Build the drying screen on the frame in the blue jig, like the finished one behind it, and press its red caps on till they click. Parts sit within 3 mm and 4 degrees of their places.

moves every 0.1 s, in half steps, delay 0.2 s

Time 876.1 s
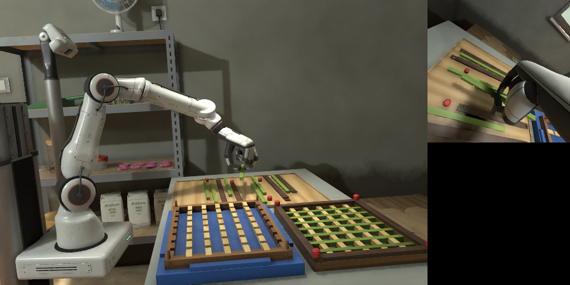C508 R524576587504600501598496480000t524551655i526581657m510564590r486560580l469559572e402487538

R484498393497528500500
R484498396497526500500
R486498392496526498500
R486500395496528498500
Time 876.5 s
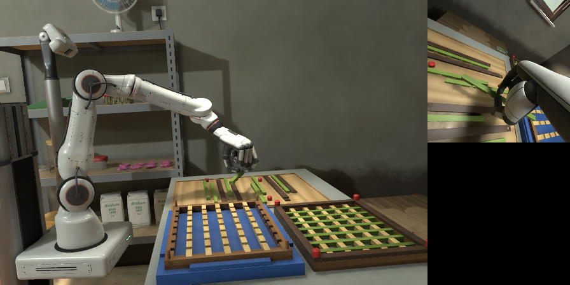C508 R521575564505600500592495461000t524551655i526581657m510564589r485561580l469559572e395485532

R484500393497528500500
R487500397497526500500
R486500395496526498500
R486500395496528498500
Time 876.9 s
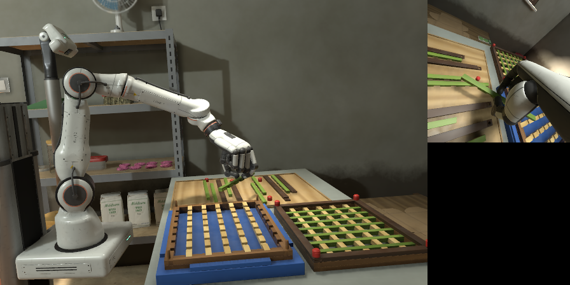C508 R518575541506600498582494443000t524551655i526580657m510564589r485561580l469559572e390484528

R486500395496528498500
R486498395496528498500
R486500395496528498500
R486500395494528499500
